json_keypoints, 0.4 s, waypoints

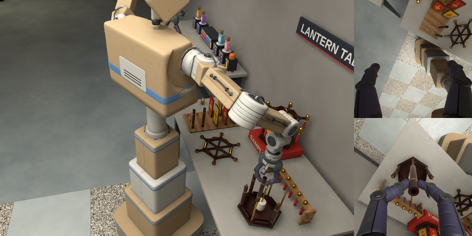R 81 -607 313, -1 0 -100, -16 99 0, 11, tips 0 -14 146, 0 15 146. L 352 280 572, 0 0 -100, 0 -100 0, 126, tips 0 75 146, 0 -74 147. Base. Camera -711 -919 1231, 54 57 -62, 74 -67 2
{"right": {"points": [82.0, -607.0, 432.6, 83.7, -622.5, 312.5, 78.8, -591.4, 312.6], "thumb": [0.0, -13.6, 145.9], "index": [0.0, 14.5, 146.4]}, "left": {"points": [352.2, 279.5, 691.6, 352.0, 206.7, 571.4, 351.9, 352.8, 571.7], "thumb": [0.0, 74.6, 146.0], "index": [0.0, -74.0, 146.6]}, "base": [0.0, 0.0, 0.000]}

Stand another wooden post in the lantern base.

{"right": {"points": [82.1, -606.7, 326.2, 82.9, -616.5, 206.2, 79.8, -596.7, 206.2], "thumb": [0.0, -3.6, 141.2], "index": [0.0, -1.4, 140.0]}, "left": {"points": [351.7, 279.5, 691.6, 351.6, 206.6, 571.5, 351.5, 352.7, 571.8]}, "base": [-0.1, -0.2, 0.000]}
